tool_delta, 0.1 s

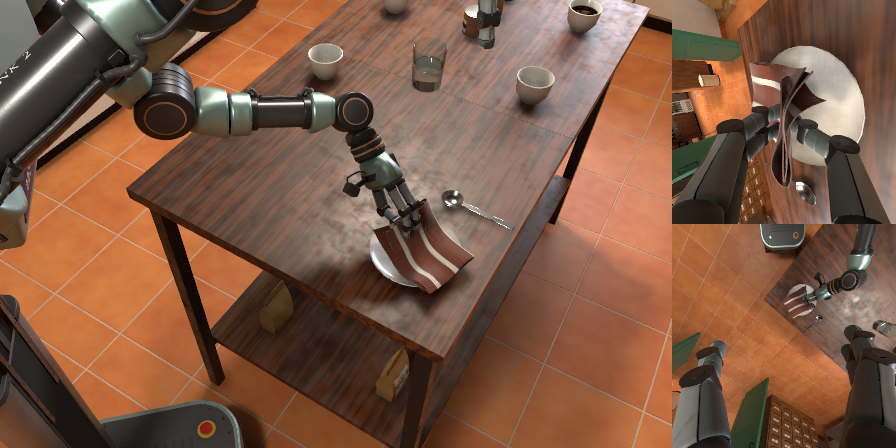R 134 359 637, 0 100 0, -21 0 98, 126, tips 0 -75 146, 12 74 147, -12 74 147. L 119 884 751, 44 74 -51, -51 67 54, 2, tips 0 12 145, 12 -7 147, -12 -7 147. Camera 951, -1 76 65, 100 1 0

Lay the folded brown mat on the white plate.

R500500500 L500518499497499501498t500483492i500514493m500514494
